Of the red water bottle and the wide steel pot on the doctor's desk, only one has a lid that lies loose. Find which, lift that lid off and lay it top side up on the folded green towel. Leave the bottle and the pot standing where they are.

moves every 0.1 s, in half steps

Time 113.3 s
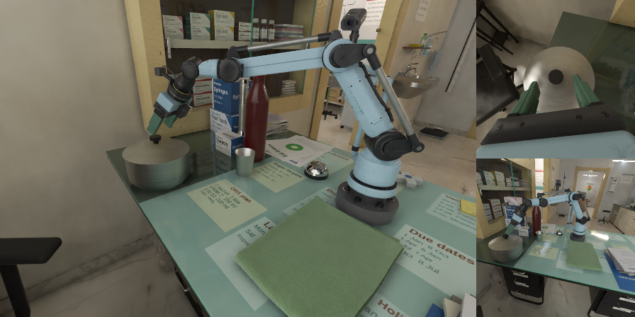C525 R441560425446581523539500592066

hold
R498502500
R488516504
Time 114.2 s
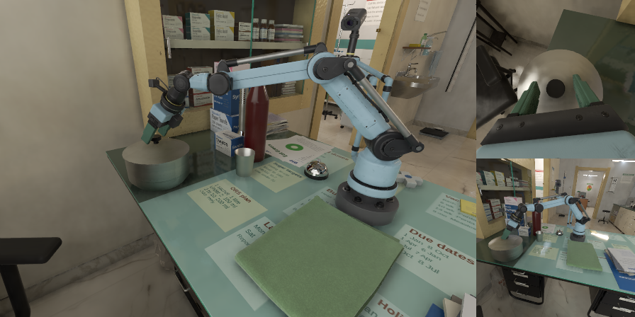C525 R434568427446581523539500592066

R496504500
hold
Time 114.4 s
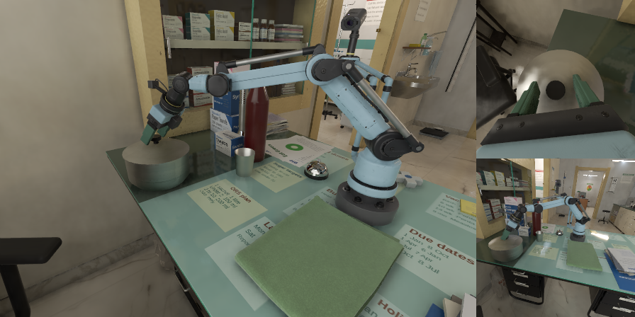C525 R433569428446581523539500592066

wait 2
R500500500500500500460
R500500500500500500460
R500500500500500500460
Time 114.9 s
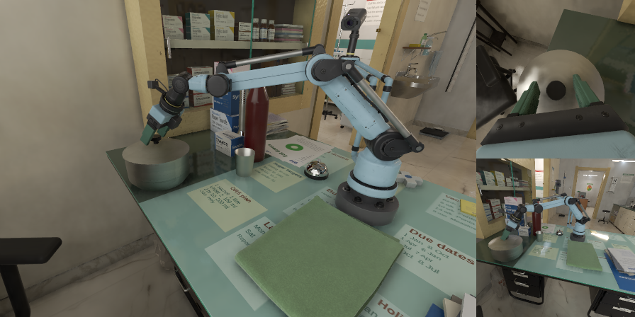C525 R433569428446581523539500592066

hold
R500500500500500500460
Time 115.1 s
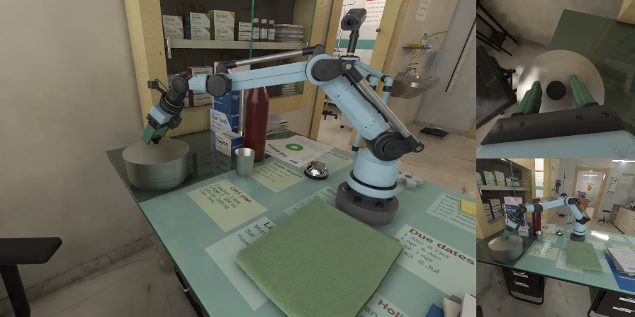C525 R433569428446581523539500592050

R500500500500500500460
R500500500500500500464
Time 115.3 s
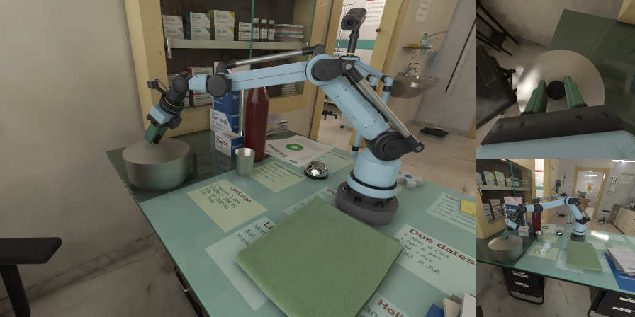C525 R433569428446581523539500592036

hold
R500492500
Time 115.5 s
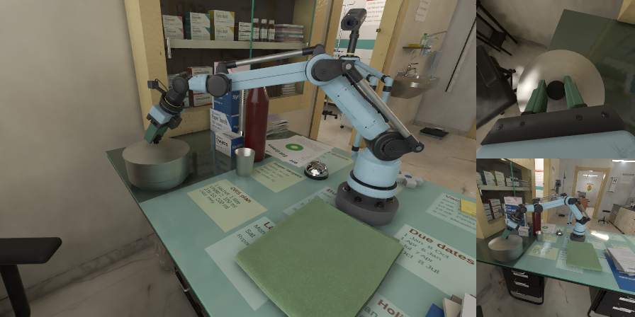C525 R433569428446581523539500592035

R500478500
R500462500
